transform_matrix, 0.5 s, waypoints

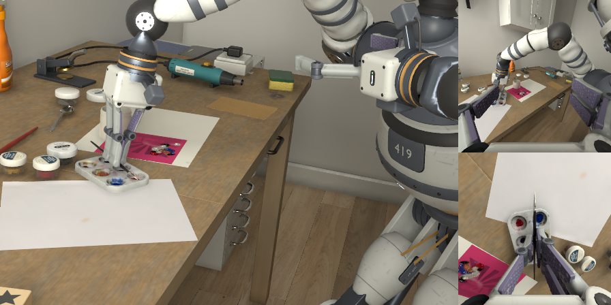R 544 -202 47, 19 2 -98, 98 10 19, 5. L 337 76 282, 2 -100 -7, -99 -3 10, 120. Camera 919 773 478, -48 -79 -37, -87 49 10
right matrix: -0.106 0.976 0.192 0.544 0.994 0.103 0.022 -0.202 0.001 0.193 -0.981 0.047; gripper: 0.005
left matrix: 0.103 -0.994 0.019 0.337 -0.067 -0.027 -0.997 0.076 0.992 0.102 -0.070 0.282; gripper: 0.120

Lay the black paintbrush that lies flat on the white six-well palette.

right matrix: -0.106 0.976 0.191 0.544 0.994 0.103 0.022 -0.204 0.002 0.192 -0.981 0.033; gripper: 0.000
left matrix: 0.103 -0.994 0.019 0.337 -0.067 -0.026 -0.997 0.076 0.992 0.102 -0.070 0.282
